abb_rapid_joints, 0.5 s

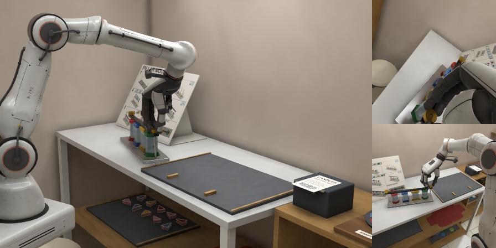R joints 36 12 94 6 99 -137, 520 -174 926, -1 0 -100, 45 89 0, 17, tips 19 46 175, 34 84 177, 8 85 177, -14 57 88, -30 57 79. Torso joints 340. Base. Camera -880 -1125 1350, 84 49 -24, 51 -86 0
MoveAbsJ [35.7,12.4,94.1,6.0,99.3,-137.2], vmax, fine, tool0;
g_MoveTo 17.3;
Set_thumb [18.7,46.3,175.4];
Set_index [34.2,84.3,177.3];
Set_middle [8.3,85.5,177.3];
Set_ring [-14.1,56.9,88.0];
Set_little [-29.8,56.9,78.9];
Set_torso [339.5];
Set_base [0.0,0.0,0.0];

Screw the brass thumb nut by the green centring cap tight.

MoveAbsJ [35.4,-2.4,111.4,19.9,66.6,-94.7], vmax, fine, tool0;
g_MoveTo 2.1;
Set_thumb [25.4,75.7,165.5];
Set_index [30.9,71.4,172.5];
Set_middle [8.3,72.5,171.3];
Set_ring [-13.9,58.6,80.3];
Set_little [-30.4,58.9,73.0];
